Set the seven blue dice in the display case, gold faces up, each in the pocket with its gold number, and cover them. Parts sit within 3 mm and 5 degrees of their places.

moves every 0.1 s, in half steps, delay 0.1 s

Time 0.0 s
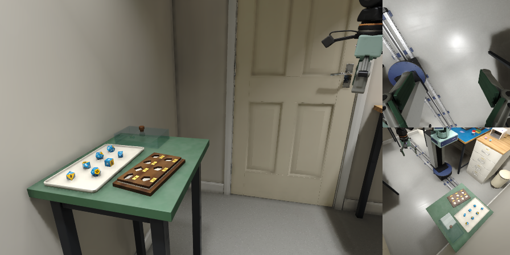C518 R612528400499600507557495582096e617479373

hold
B503500500
B511500500
B522500500
B533500500
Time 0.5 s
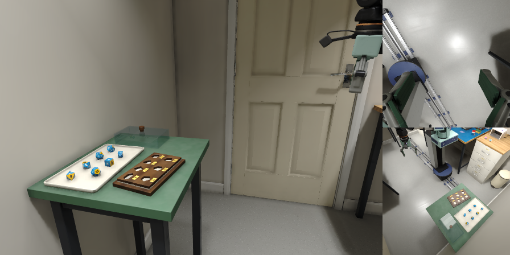C518 R607528402498600507557495582096e613479374

B542500500
B550500500
B557500500
B562500500
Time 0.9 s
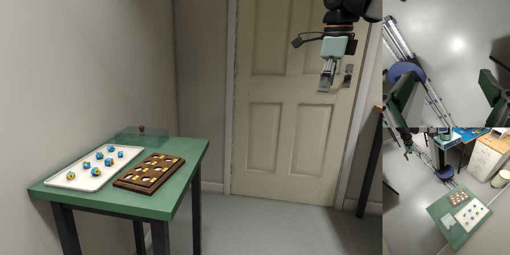C518 R587528407498600507557495582096e592479380

B564501500
B565501500
B565500500
B563500500
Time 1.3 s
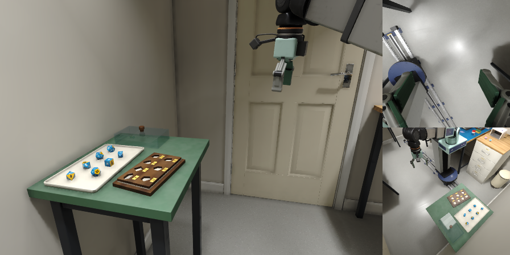C518 R559528415499600507557495582096e564479387

B559500500
B553500500
B545500500
B536500500
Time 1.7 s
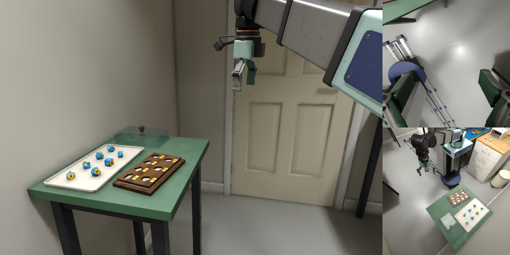C518 R536528421499600507557495582096e541479394

B526500500
B516500500
hold
hold
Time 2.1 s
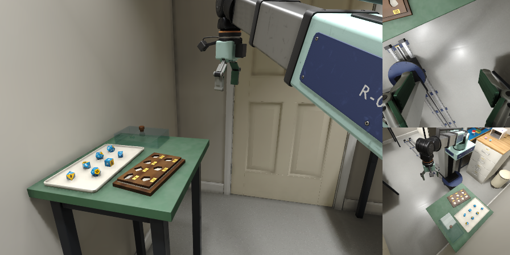C518 R528528423499600507557495582096e533479396

R498502500500500500460 B500500500
R474512502500500500460
R444524503500498500460
R414538506501492508500
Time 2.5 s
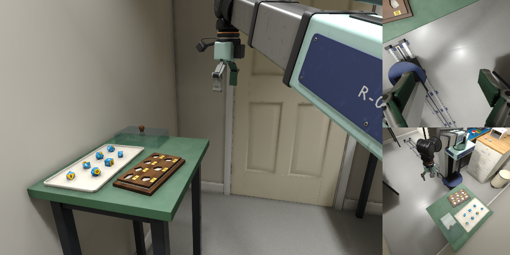C518 R524530423499600507557495582080e530481396

R392548508503484516464
R376556509503470530500
R368560508505458544500
R364562509507450552500
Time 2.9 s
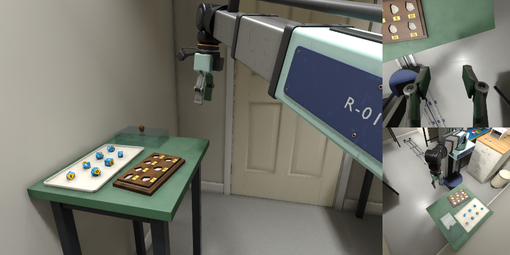C518 R504539425483598507544501590045e520489398

R364562509507450554500
R362564511507450554500
R362564511507450554500
R362566511507448554500
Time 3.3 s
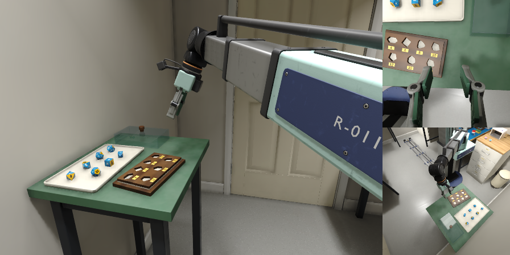C518 R480550427453588501514506599045e515504403

R364566511507448554500
R366566513506452550500
R370564512505460542500
R382558510505474528500
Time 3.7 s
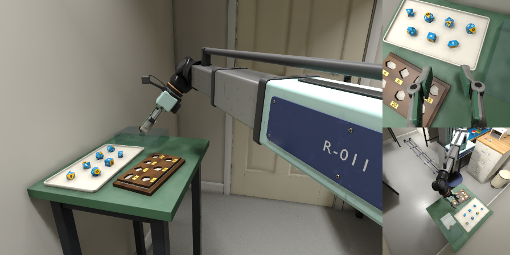C518 R457561429431571487484502599045e504522413

R402550508
R430538506
R456528503
R478516502500500502500
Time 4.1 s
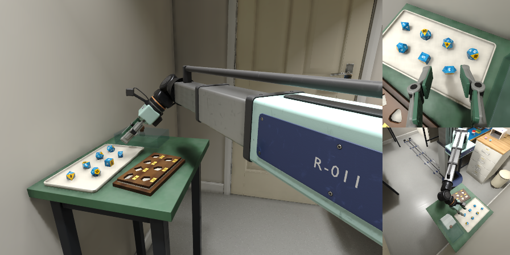C518 R443569430428567484478500598045e494530416

R490508500
hold
R500500500
hold
hold
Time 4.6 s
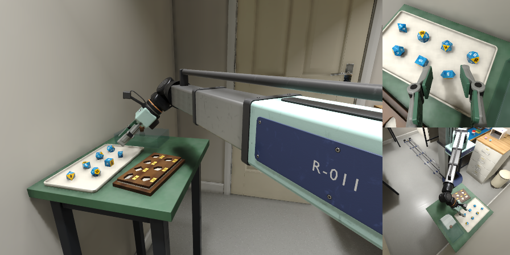C518 R442570430427567484478500598045e493532416

R492530501
R484556501
R480564501
R486548498
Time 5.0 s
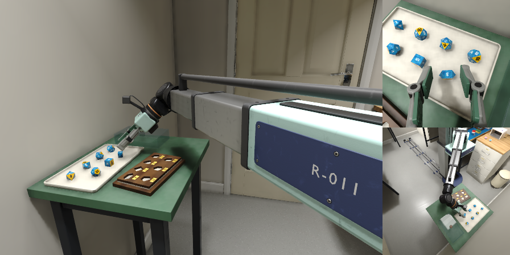C518 R439577430427567484478500598045e491538416

R492528499
R496518499
hold
R498504498500500498485
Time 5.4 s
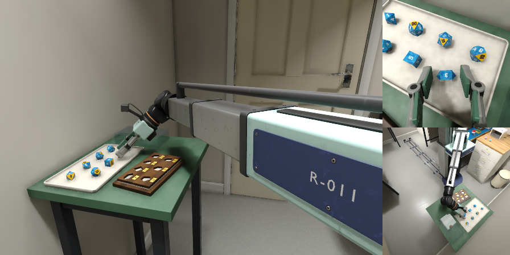C518 R438581430427567484478500598045e490541416

hold
hold
hold
hold
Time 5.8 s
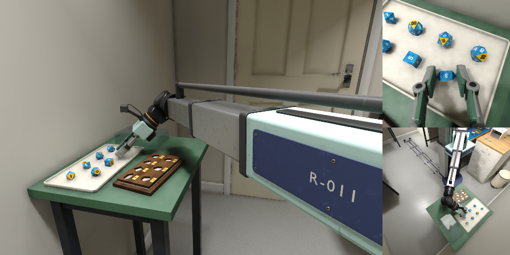C518 R438581430428567484478500598033e490541416

hold
R500498500500500500495
R500486500
R500474500502498498500
R498472500506494487500
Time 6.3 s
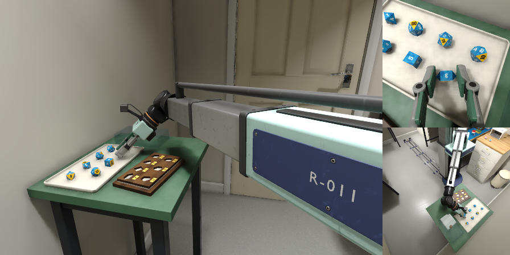C518 R438580430428567484478500598033e489539416

R496476499513490471500
R493482497521484454500
R493486497526478439500
R491496497531476430500
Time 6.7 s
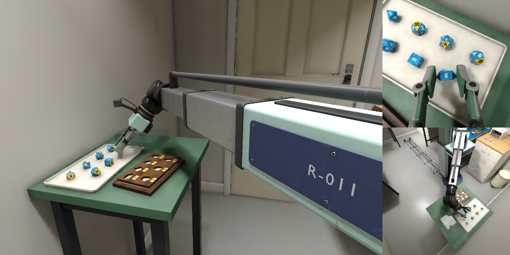C518 R438576429443581485471497596033e479528415

R491504497534474425500
R493512495534474423500
R495518495534474425500
R495520497529476432500
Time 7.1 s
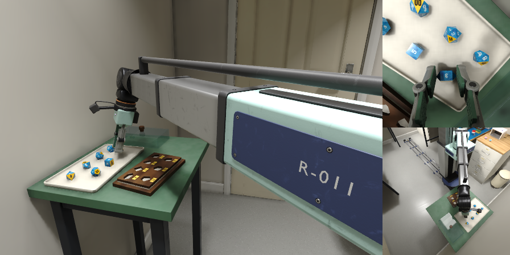C518 R436577428484599497454495589033e456522408

R495520497525480443500
R498516498519486458500
R498514498513490471500
R500510498
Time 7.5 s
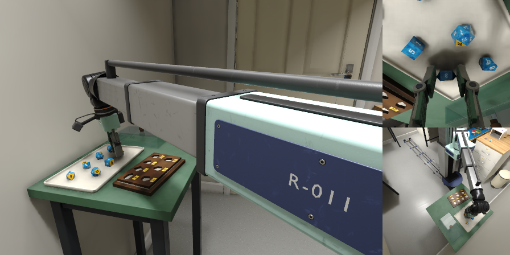C518 R435580428516598512444499583033e441525401

R500508500503498493510
R500506500500500498507
R500504500500500500500
hold
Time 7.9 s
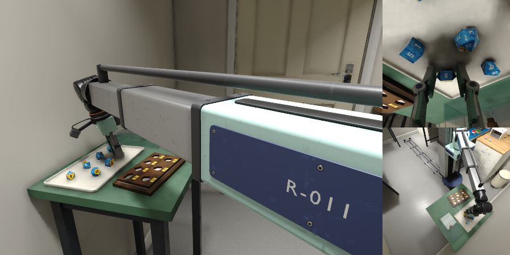C518 R435582428520597514442500582042e440527401

R500500500
hold
hold
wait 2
R500486500
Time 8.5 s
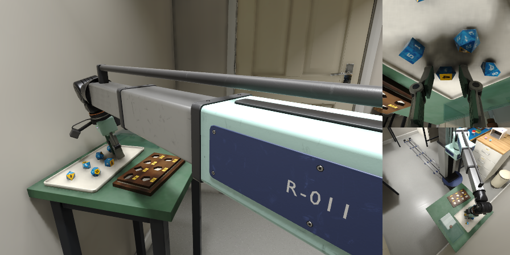C518 R435582428520597514442500582040e440527401

R500474500500496500500
R502470500502482500500
R502474500502462500486
R502478500504440499500
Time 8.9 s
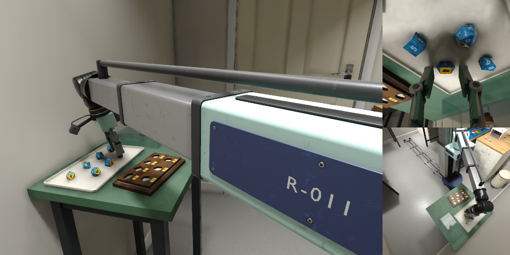C518 R436577428519597516435500576040e441523399

R504476497506424499500
R504476497506412499500
R506476499508406499500
R506480501508402499500
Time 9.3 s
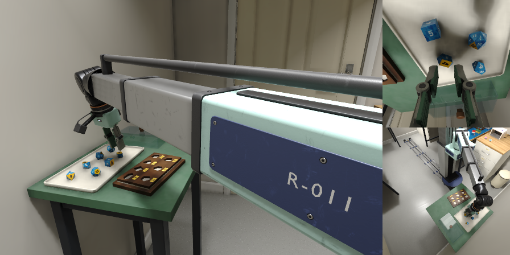C518 R436573428508596526407498536026e447520393

R506484501508400499500
R506492499506402499500
R506498499506406499500
R504502499506416499500
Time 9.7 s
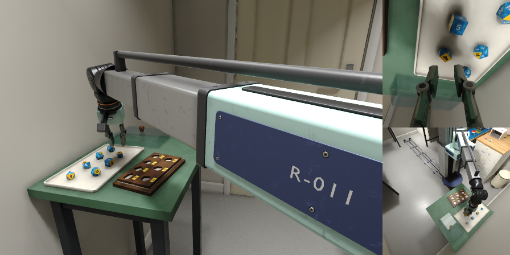C518 R437571428492595530402498478026e457519391

R504506501506428499500
R502506502504446499500
R500506500502464500500
R500504500502480500500
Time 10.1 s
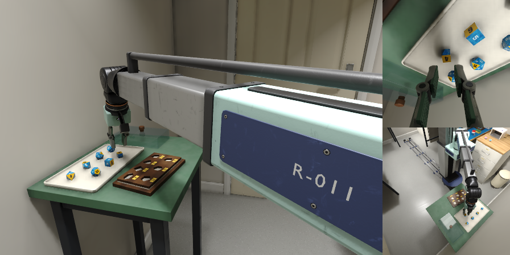C518 R438572428482594528416500445026e463520392

hold
hold
hold
hold
R498514500
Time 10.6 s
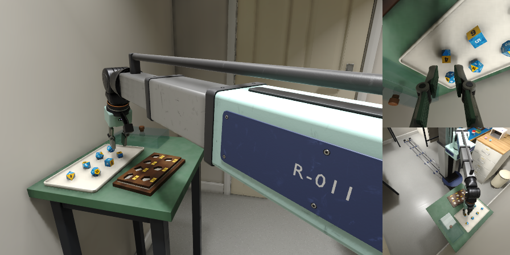C518 R438573428481594528418500442026e463520392

R498528502
R496536503500502502500
R498534502
R498526502
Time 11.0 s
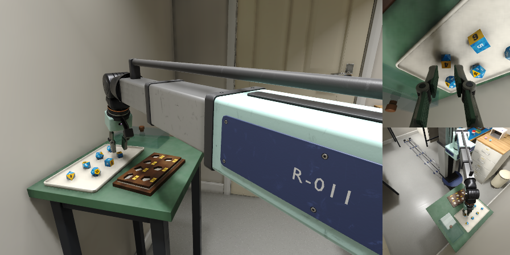C518 R437578428480594528418500443026e463525392

R500516502
R500508502
R500504500500500500483
hold
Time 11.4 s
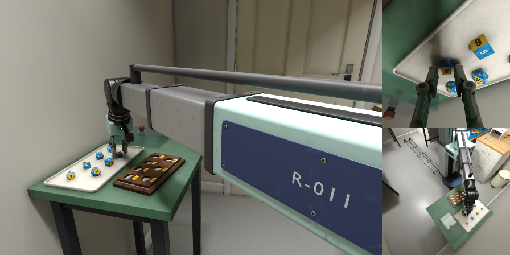C518 R437580428480594528418500443026e463527392

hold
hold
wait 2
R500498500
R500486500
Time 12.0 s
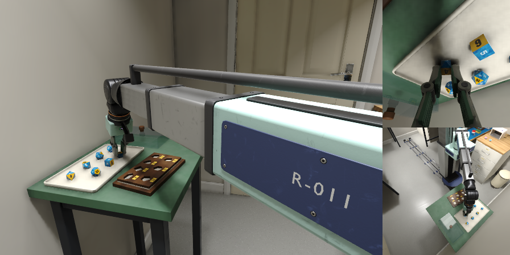C518 R437580428480594528418500443015e463527392

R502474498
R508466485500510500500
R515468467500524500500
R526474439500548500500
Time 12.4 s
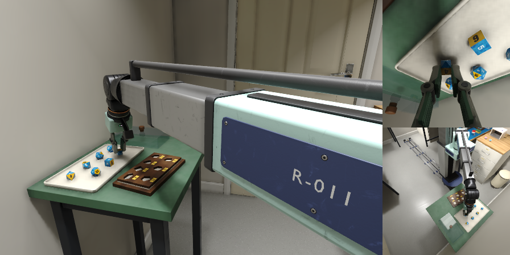C518 R438576427481594529416500445016e464522389

R537478417500566500500
R545484395500578500500
R551488384500584500500
R553494381500586500500
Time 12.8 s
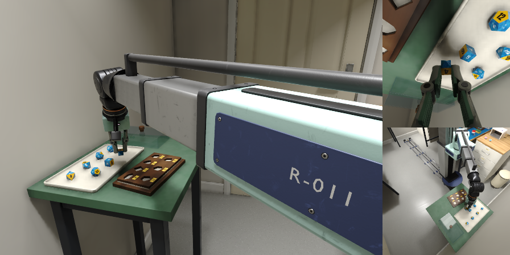C518 R444572412493594534402499481015e464520371

R552498386500584500500
R544502403500576500500
R534506423498564500500
R524510447498542498500
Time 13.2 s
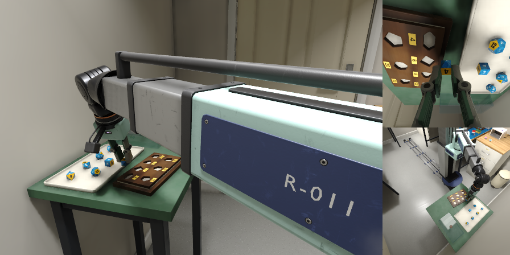C518 R453572393509594534404499529015e465520355

R514512465
R509508480
hold
hold
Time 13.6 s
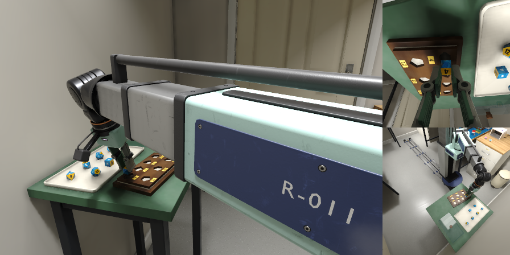C518 R455573387514594531409500541015e465521352

hold
R498504500
R498508500
R498512500
R500514500
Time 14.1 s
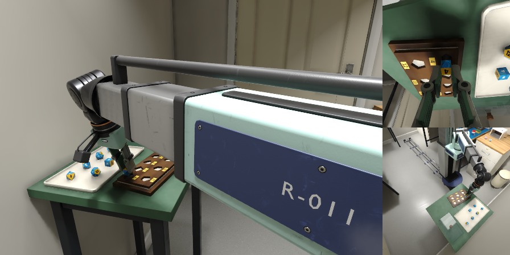C518 R455574387514594531409500541015e465522352

R500514502
R500514502
hold
R500506500500500500510
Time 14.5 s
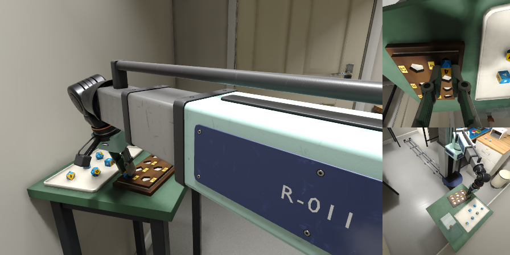C518 R455577387514594531409500541015e465524352

R500504500500500500505
R500502498
hold
hold
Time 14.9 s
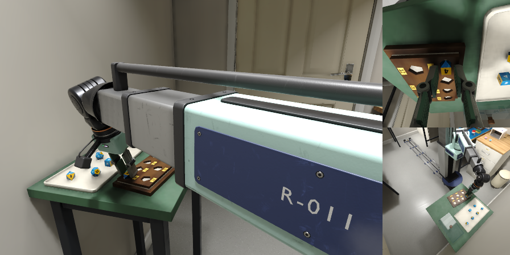C518 R455577387514594531409500541020e465524352

hold
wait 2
R500486500
R499474504
R493466517493504507500
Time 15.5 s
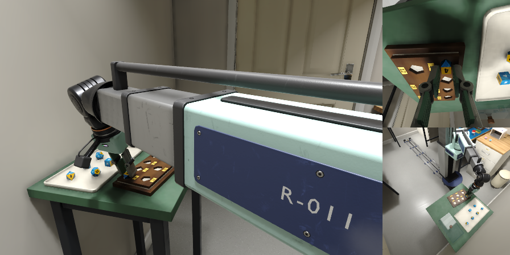C518 R455575387514594531409500541020e465523352

R482470538484512515510
R469478566467524530500
R457486593452534543500
R448490614444540552500
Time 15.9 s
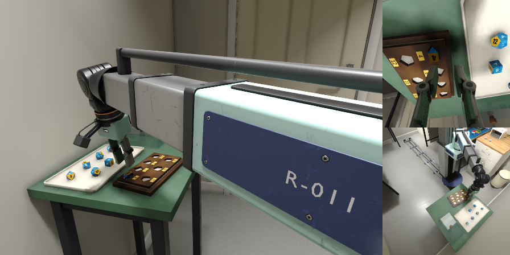C518 R451571397502599514415495552030e465517370

R442492627442542554500
R437496632444540554500
R438500634444540554500
R439504630445540556500
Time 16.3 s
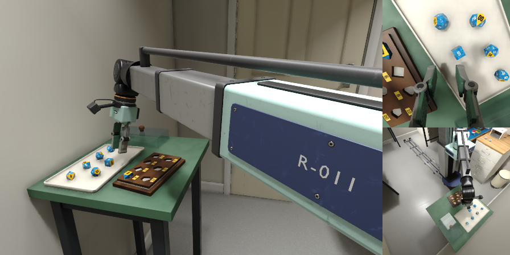C518 R440570419471594484433492574030e470518407

R442508625445540558500
R451510606450534553500
R461512584461528543500
R471514558474518527500
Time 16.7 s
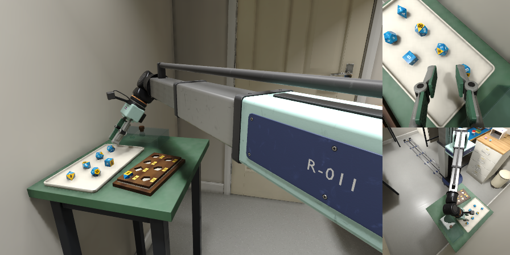C518 R431572438439572468452498588030e477530434

R480514536
R489510520
hold
hold
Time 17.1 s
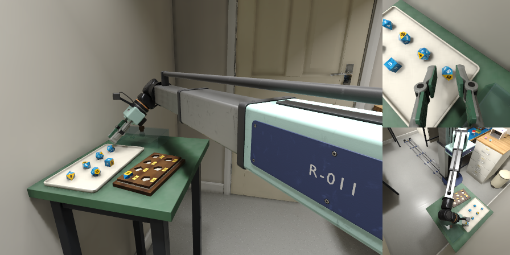C518 R429573443434567466455501589030e477535440

hold
R498514498
R493528497500500502500
R491536495
R491534495
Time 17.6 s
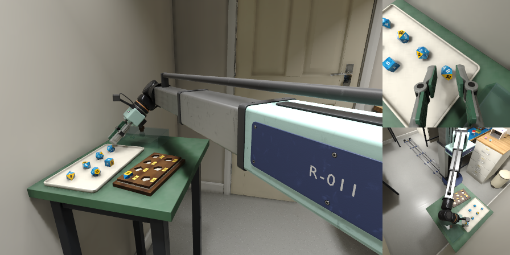C518 R428576443434567466455501589030e476538439

R493524497
R495516497
hold
R500504498500500500485
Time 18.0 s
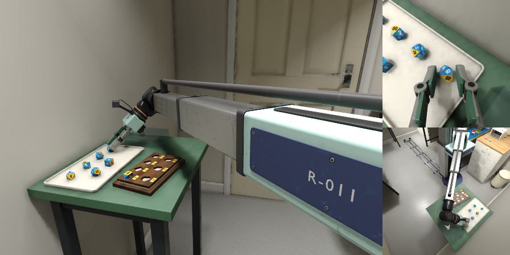C518 R427581442433567466455500589030e475541439

R500502500
hold
hold
hold
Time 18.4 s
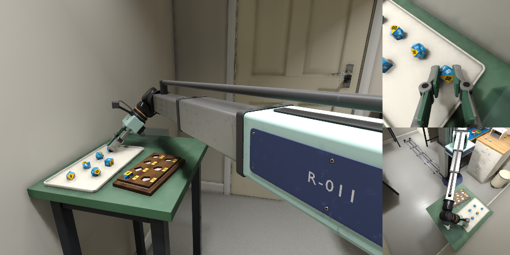C518 R427581442433567466455500589020e475541439

hold
R500498500502500500495
R500486500
R500474500502498500500
R502474498512486502500
R504482497527472506500
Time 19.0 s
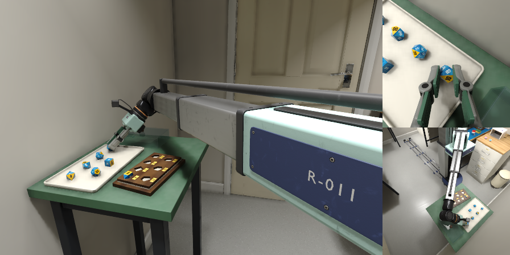C518 R427578442434567467455499589020e475538439

R509486492546454508500
R514488489557442511500
R524488484565432511500
R533490480567424511500
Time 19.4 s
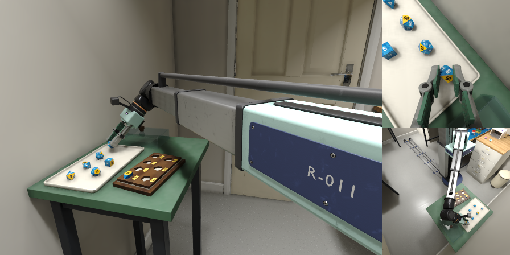C518 R429576441439573468433474570020e474533436

R541488477566420509500
R548488474564416509500
R554492471562414508500
R560494470560412506500
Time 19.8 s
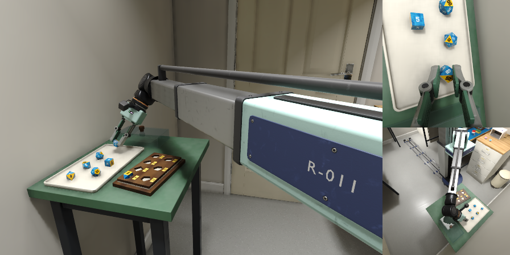C518 R436574437449581472414452517020e477527429

R564494469558410506500
R568494468554408505500
R570496468551406503500
R568498468549404502500
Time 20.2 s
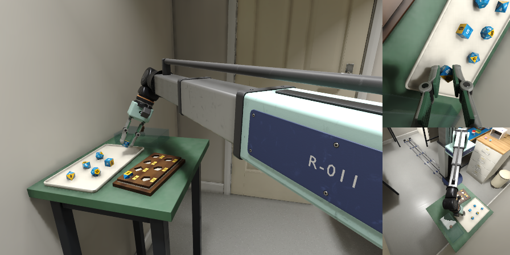C518 R447573431460588477424453455020e482523421

R566498469547404500500
R566498469542402499500
R562500471540402497500
R558500474538400496500
